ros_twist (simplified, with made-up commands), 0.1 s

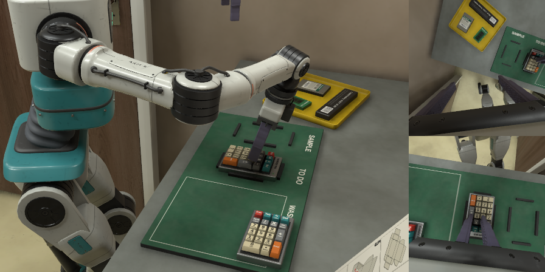R 474 -215 866, -23 11 -97, 45 89 0, 24. L 480 180 1100, 0 0 -100, 0 -100 0, 128. Base. Camera 182 -1251 1580, 13 84 -53, 99 -15 1

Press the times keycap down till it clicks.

right_twist: {linear: {x: 0.000, y: 0.000, z: 0.000}, angular: {x: 0.00, y: 0.00, z: 0.00}}
right_gripper: {position: 0.024}
left_twist: {linear: {x: 0.000, y: 0.000, z: 0.000}, angular: {x: 0.00, y: 0.00, z: 0.00}}
left_gripper: {position: 0.128}
cmd_vel: {linear: {x: 0.000, y: 0.000}, angular: {z: 0.00}}
